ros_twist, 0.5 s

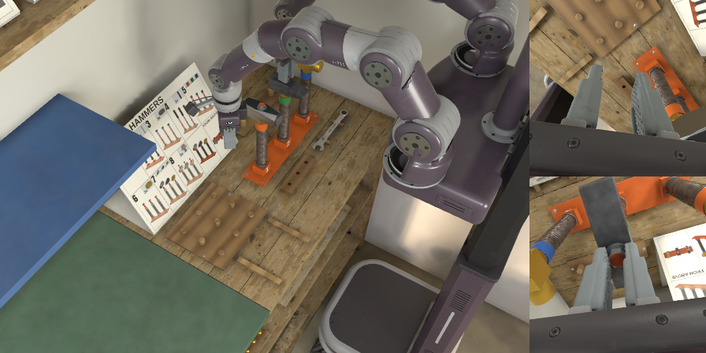R 527 -89 299, 0 0 -100, 13 99 0, 17. L 525 197 306, 0 0 -100, 63 -78 0, 32. Base. Camera -85 1026 1452, 32 -53 -79, -85 -53 1

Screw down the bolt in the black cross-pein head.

right_twist: {linear: {x: 0.000, y: 0.000, z: -0.001}, angular: {x: -0.01, y: 0.00, z: -2.21}}
right_gripper: {position: 0.014}
left_twist: {linear: {x: 0.000, y: 0.000, z: 0.000}, angular: {x: 0.00, y: 0.00, z: 0.00}}
left_gripper: {position: 0.032}
cmd_vel: {linear: {x: 0.000, y: 0.000}, angular: {z: 0.000}}
